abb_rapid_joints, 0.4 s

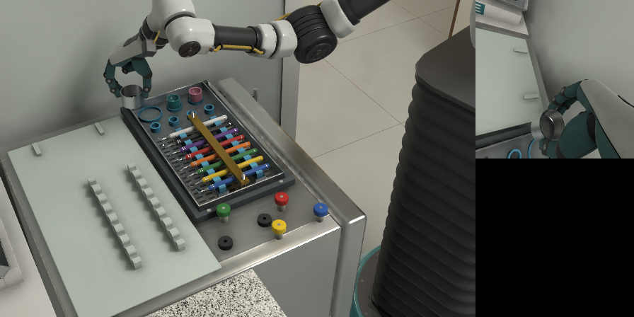R joints 40 32 72 1 -84 41, 552 -554 98, 0 0 -100, 57 -82 0, 41, tips 15 18 124, 24 74 126, 6 75 125, -10 43 56, -22 41 51. Torso joints 344. Base. Camera 1133 433 901, -50 -56 -67, -74 68 -1
MoveAbsJ [40.0,31.9,71.7,1.3,-84.1,41.0], vmax, fine, tool0;
g_MoveTo 41.0;
Set_thumb [14.8,18.4,124.3];
Set_index [23.6,74.0,125.7];
Set_middle [6.4,74.9,125.3];
Set_ring [-10.0,43.1,55.6];
Set_little [-21.7,41.4,50.6];
Set_torso [344.1];
Set_base [0.0,0.0,0.0];

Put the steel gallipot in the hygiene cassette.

MoveAbsJ [40.1,32.2,70.9,1.8,-83.3,41.0], vmax, fine, tool0;
g_MoveTo 26.0;
Set_thumb [15.9,35.2,121.0];
Set_index [22.6,65.1,123.9];
Set_middle [6.3,66.4,123.2];
Set_ring [-10.1,43.4,55.4];
Set_little [-21.0,40.6,51.2];
Set_base [-9.6,33.4,-3.7];
